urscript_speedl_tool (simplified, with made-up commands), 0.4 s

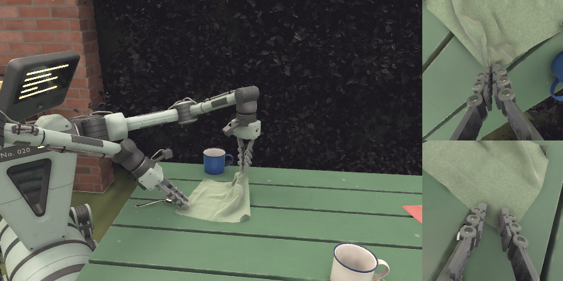R -87 531 837, 66 74 11, 15 1 -99, 22. L 116 460 946, 1 100 0, -79 1 61, 2. Camera 553, 0 36 93, 100 -1 0

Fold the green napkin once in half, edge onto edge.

right: speedl(in_tool([0.000, 0.000, 0.000, 0.00, 0.00, 0.00]), a=5)
right: rq_move(207)
left: speedl(in_tool([0.031, 0.093, -0.026, 0.00, 0.00, -0.70]), a=5)
left: rq_move(255)
